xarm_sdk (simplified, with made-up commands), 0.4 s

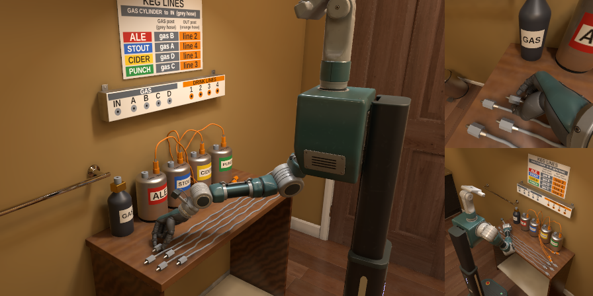R 550 148 19, -4 61 -79, 98 -13 -15, 12, tips 15 28 124, 15 67 125, 7 44 74, -10 41 66, -22 39 60. Base. Camera -152 961 727, 46 -83 -32, -87 -49 1
arm.set_servo_cartesian([549.7, 147.7, 19.1, -169.2, -36.3, 75.9])
arm.set_gripper_position(110)
arm.move_thumb(14.5, 27.6, 124.0)
arm.move_index(15.3, 66.6, 125.1)
arm.move_middle(6.6, 43.5, 74.1)
arm.move_ring(-10.0, 40.5, 65.8)
arm.move_little(-21.6, 39.3, 59.7)
base.move(0.0, 0.0, 0.0)

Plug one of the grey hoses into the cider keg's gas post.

arm.set_servo_cartesian([550.8, 146.9, 11.1, -169.2, -36.3, 75.5])
arm.set_gripper_position(109)
arm.move_thumb(14.7, 27.7, 124.0)
arm.move_index(14.8, 66.7, 125.5)
arm.move_middle(6.5, 43.7, 74.2)
arm.move_ring(-10.0, 40.4, 65.0)
arm.move_little(-21.4, 39.4, 59.7)
